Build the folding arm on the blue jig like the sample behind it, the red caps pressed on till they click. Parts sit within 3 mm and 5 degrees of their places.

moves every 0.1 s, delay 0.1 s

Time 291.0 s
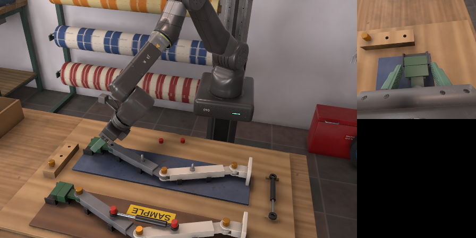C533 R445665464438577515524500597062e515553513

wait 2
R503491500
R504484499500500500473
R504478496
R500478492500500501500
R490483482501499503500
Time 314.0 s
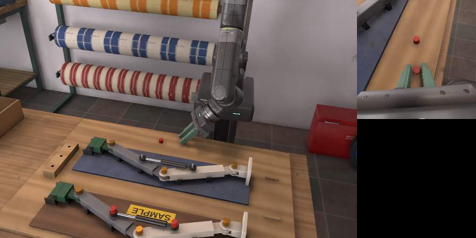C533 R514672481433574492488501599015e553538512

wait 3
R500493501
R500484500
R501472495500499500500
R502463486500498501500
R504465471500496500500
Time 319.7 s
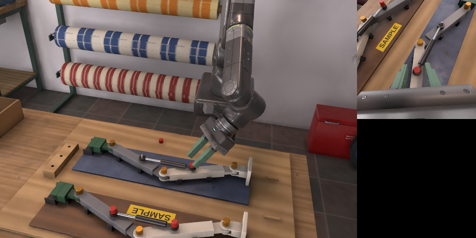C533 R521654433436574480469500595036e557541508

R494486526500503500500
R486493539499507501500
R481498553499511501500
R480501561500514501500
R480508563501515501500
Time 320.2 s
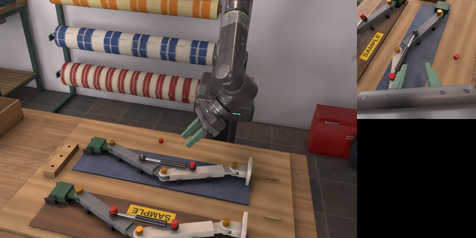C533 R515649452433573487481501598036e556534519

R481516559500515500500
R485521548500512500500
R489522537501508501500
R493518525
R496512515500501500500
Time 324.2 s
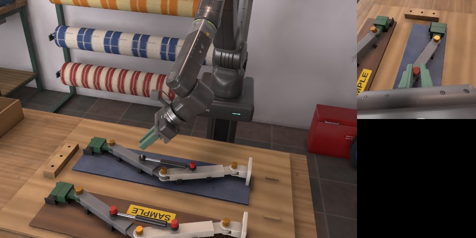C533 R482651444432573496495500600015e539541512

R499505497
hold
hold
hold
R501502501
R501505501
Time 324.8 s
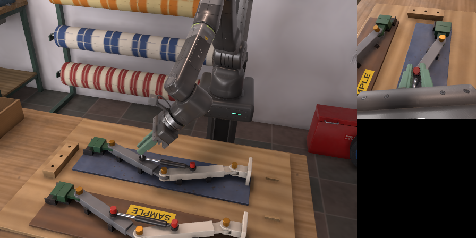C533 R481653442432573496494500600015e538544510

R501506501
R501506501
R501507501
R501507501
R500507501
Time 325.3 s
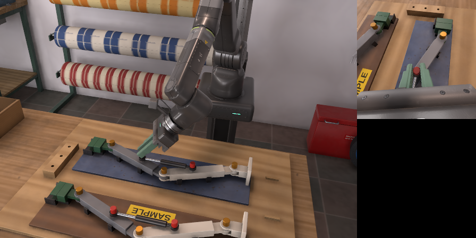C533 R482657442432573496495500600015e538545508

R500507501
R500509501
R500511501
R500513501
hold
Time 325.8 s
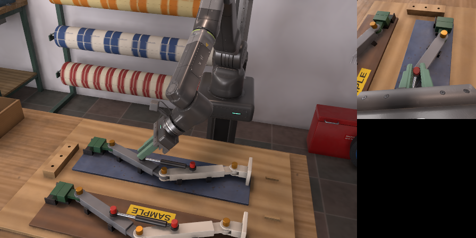C533 R482658442431572496494501600015e538546506

R500510501
R500507501
R500506501
hold
hold
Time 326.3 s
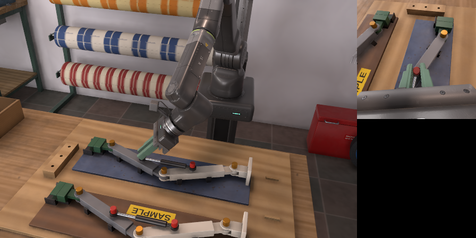C533 R482658442431572496495501600015e538546507

R500503501
R500500501
R501498501
R501497501
hold
hold
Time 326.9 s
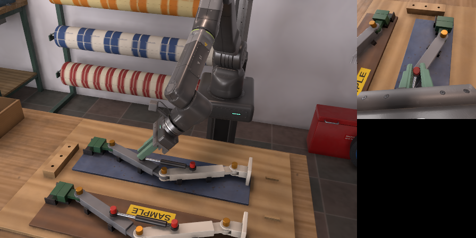C533 R482658442432573496495500600015e537546507

hold
R501498501
R501499501500500500513
hold
hold
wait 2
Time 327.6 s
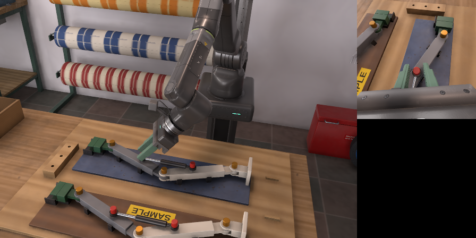C533 R482658442432573496495500600028e537546507

hold
R502494501
R505485502500499501540
R510474505499497502540
R514467509498493504521
R515469515497484507500
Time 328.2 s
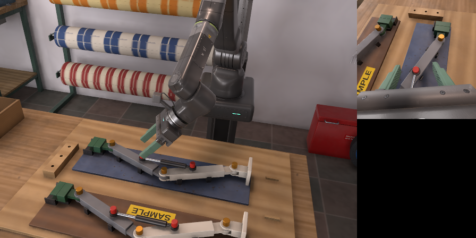C533 R484650443431572493491501600070e540542511

R516477520497476510500
R515485522497471510500
R516491521498469507500
R517493522500468504500
R518494524501468502500
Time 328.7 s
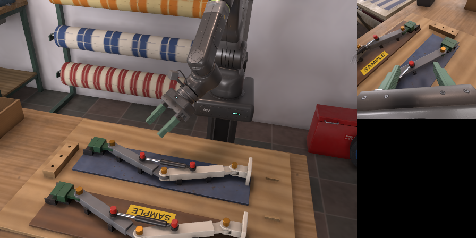C533 R493641454434560455445502584070e548529530

R520494528502468499500
R522494530504468498500
R522494530504470498500
R522495529504473498500
R519495528503480499500
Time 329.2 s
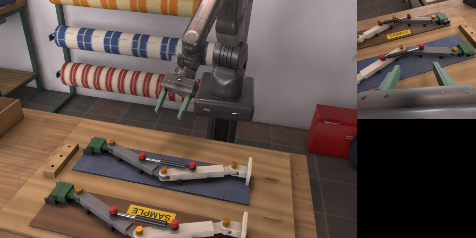C533 R503637469469564430408500540070e552521551

R516496526503487499500
R512497519502493499500
R508498512
R503499506
R501499502
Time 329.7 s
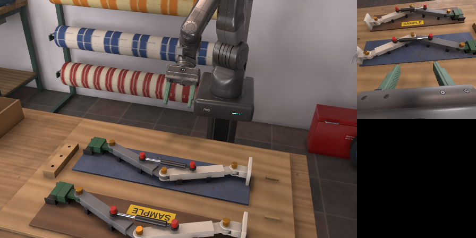C533 R510635480483567428403500523070e556519562

hold
hold
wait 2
R500500499
hold
hold
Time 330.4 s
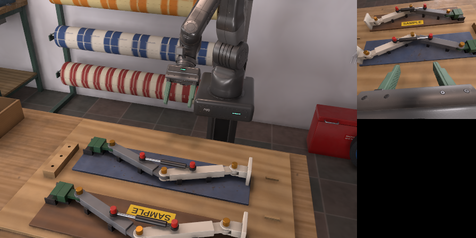C533 R509635479483567428403500523070e557519562

hold
hold
hold
hold
hold
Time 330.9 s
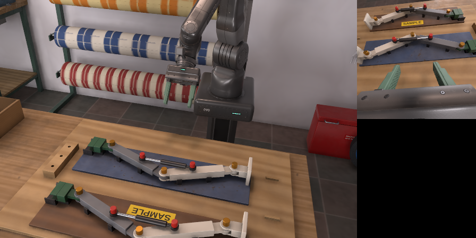C533 R509635479483567428403500523070e556519562

hold
hold
hold
hold
hold
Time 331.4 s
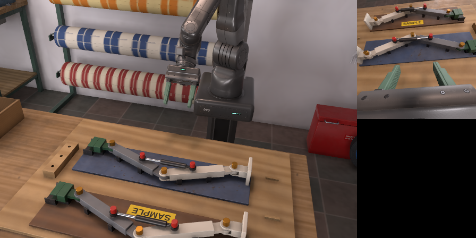C533 R509635479483567428403500523070e556519562

done
